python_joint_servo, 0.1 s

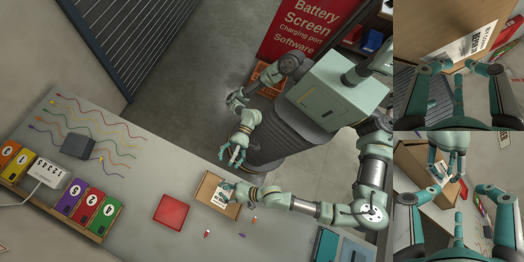R joints 22 19 -28 137 30 -88 110, 536 -96 1015, 91 31 -26, 40 -78 48, 74, tips 0 -45 147, 39 22 147, -39 23 147. L joints 98 21 -116 87 -102 27 94, 637 -27 957, 41 -57 -71, 86 50 10, 27, tips 0 23 147, 17 -10 146, -19 -11 147. Torso joints 367. Base. Camera 755 -128 1857, -24 -21 -95, -72 69 3
right.servo_j([0.385, 0.333, -0.485, 2.391, 0.529, -1.527, 1.927])
right.gripper.move(0.074)
right.move_thumb(0.000, -0.045, 0.147)
right.move_index(0.039, 0.022, 0.147)
right.move_middle(-0.039, 0.023, 0.147)
left.servo_j([1.714, 0.368, -2.032, 1.518, -1.777, 0.465, 1.644])
left.gripper.move(0.027)
left.move_thumb(0.000, 0.023, 0.147)
left.move_index(0.017, -0.010, 0.146)
left.move_middle(-0.019, -0.011, 0.147)
torso.move(0.367)
base.move(0.000, 0.000, 0.000)

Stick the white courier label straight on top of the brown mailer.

right.servo_j([0.392, 0.332, -0.482, 2.394, 0.540, -1.541, 1.931])
right.gripper.move(0.075)
right.move_index(0.039, 0.022, 0.146)
left.servo_j([1.709, 0.366, -2.032, 1.513, -1.779, 0.462, 1.643])
left.gripper.move(0.048)
left.move_thumb(0.000, 0.031, 0.147)
left.move_index(0.038, -0.019, 0.148)
left.move_middle(-0.027, -0.015, 0.147)
